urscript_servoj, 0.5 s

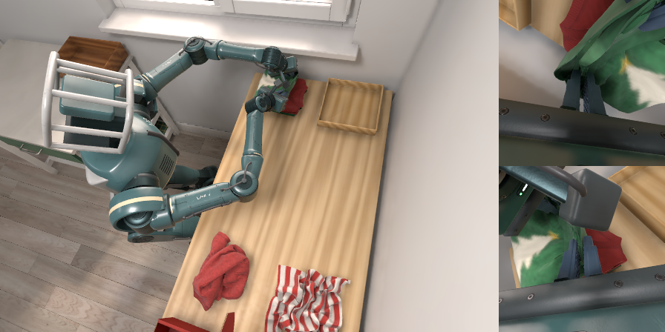R joints 82 1 -86 73 -137 46 52, 609 170 113, 65 52 -55, 60 -80 -6, 7. L joints 90 30 -88 67 -120 84 -69, 666 261 108, 42 30 -86, -89 35 -31, 7. Torso joints 276. Base. Camera 401 -562 1045, -1 45 -89, 95 -26 -14
servoj([1.4252, 0.0228, -1.5094, 1.2660, -2.3978, 0.7959, 0.9088]) # right
rq_move(238) # right
servoj([1.5783, 0.5158, -1.5294, 1.1672, -2.0972, 1.4594, -1.2086]) # left
rq_move(239) # left
set_torso([0.276])
set_base([0.000, 0.000, 0.0000])

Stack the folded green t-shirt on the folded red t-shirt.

servoj([1.3591, 0.0121, -1.5350, 1.1682, -2.4314, 0.7068, 0.8722]) # right
rq_move(241) # right
servoj([1.5256, 0.3845, -1.5528, 0.9390, -2.0970, 1.3916, -1.2952]) # left
rq_move(244) # left
set_base([0.000, 0.000, -0.0003])
